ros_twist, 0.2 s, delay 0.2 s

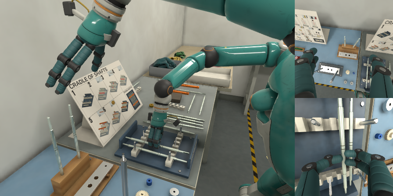R 507 154 41, 0 30 -95, 0 95 30, 2, tips 0 -11 128, 12 9 130, -12 9 130. L 614 406 410, 51 10 -86, 10 -99 -5, 126, tips 0 75 146, 12 -74 146, -12 -74 146. Base. Camera 314 739 554, 33 -84 -43, -93 -37 1

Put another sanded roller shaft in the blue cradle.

right_twist: {linear: {x: 0.002, y: 0.000, z: -0.025}, angular: {x: 0.00, y: 0.00, z: 0.00}}
right_gripper: {position: 0.000}
right_thumb: {thumb_x: 0.000, thumb_y: 0.000, thumb_z: 0.000}
right_index: {index_x: 0.000, index_y: 0.000, index_z: 0.000}
right_middle: {middle_x: 0.000, middle_y: 0.000, middle_z: 0.000}
left_twist: {linear: {x: 0.000, y: 0.000, z: 0.000}, angular: {x: 0.00, y: 0.00, z: 0.00}}
left_gripper: {position: 0.126}
left_thumb: {thumb_x: 0.000, thumb_y: 0.000, thumb_z: 0.000}
left_index: {index_x: 0.000, index_y: 0.000, index_z: 0.000}
left_middle: {middle_x: 0.000, middle_y: 0.000, middle_z: 0.000}
cmd_vel: {linear: {x: 0.000, y: 0.000}, angular: {z: 0.00}}
